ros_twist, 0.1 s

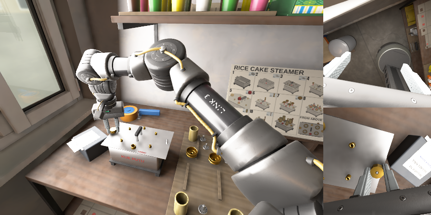R 643 -158 131, 0 0 -100, 38 93 0, 26. L 361 396 281, 0 0 -100, 10 -99 0, 110. Base. Head -34 32. Camera 124 -50 541, 70 -48 -52, -56 -83 0

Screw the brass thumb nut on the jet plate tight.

right_twist: {linear: {x: 0.000, y: 0.000, z: 0.000}, angular: {x: 0.00, y: 0.00, z: 0.00}}
right_gripper: {position: 0.038}
left_twist: {linear: {x: 0.000, y: 0.000, z: 0.000}, angular: {x: 0.00, y: 0.00, z: 0.00}}
left_gripper: {position: 0.110}
cmd_vel: {linear: {x: 0.000, y: 0.000}, angular: {z: 0.00}}
head: {pan: 0.00, tilt: 0.00}
